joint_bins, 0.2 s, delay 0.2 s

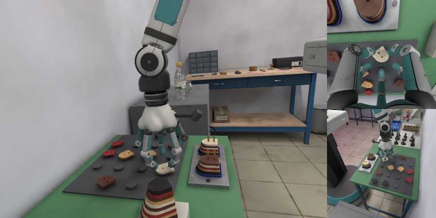R joints -6 44 110 0 26 -26, 541 48 47, 0 0 -100, 85 53 -1, 56, tips 0 -36 146, 34 -11 146, 21 29 146, -21 29 147, -34 -11 147. Torso joints 651. Base. Camera 417 496 303, 23 -94 -26, -97 -21 -9

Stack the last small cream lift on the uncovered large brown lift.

128 136 126 128 123 128 90 128 128 128 128 128 128 128 128 128 128 128 128 128 128 128 128 128 128 128
